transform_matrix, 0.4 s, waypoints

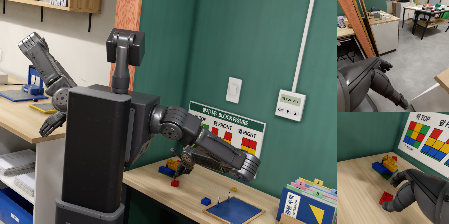R 440 -161 54, 2 38 -92, 100 -3 1, 47, tips 13 10 104, 20 69 105, 6 69 105, -8 34 55, -18 32 49. L 289 415 196, 42 40 -82, 85 -48 21, 81, tips 13 10 103, 18 -89 104, 3 -89 105, -11 -90 102, -24 -88 86. Base. Camera -1241 -542 790, 93 26 -25, 29 -95 12
right matrix: 0.029 0.999 0.019 0.440 0.924 -0.034 0.381 -0.161 0.381 0.006 -0.925 0.054; gripper: 0.047; thumb: 0.013 0.010 0.104; index: 0.020 0.069 0.105; middle: 0.006 0.069 0.105; ring: -0.008 0.034 0.055; little: -0.018 0.032 0.049
left matrix: 0.309 0.853 0.420 0.289 0.783 -0.479 0.397 0.415 0.541 0.206 -0.816 0.196; gripper: 0.081; thumb: 0.013 0.010 0.103; index: 0.018 -0.089 0.104; middle: 0.003 -0.089 0.105; ring: -0.011 -0.090 0.102; little: -0.024 -0.088 0.086
base: 0.000 0.000 0.000

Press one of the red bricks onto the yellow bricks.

right matrix: 0.027 0.999 0.017 0.440 0.924 -0.032 0.381 -0.160 0.381 0.005 -0.925 0.049; index: 0.020 0.068 0.105; ring: -0.008 0.033 0.056; little: -0.018 0.033 0.050
left matrix: 0.308 0.853 0.421 0.290 0.782 -0.479 0.398 0.415 0.541 0.207 -0.815 0.196
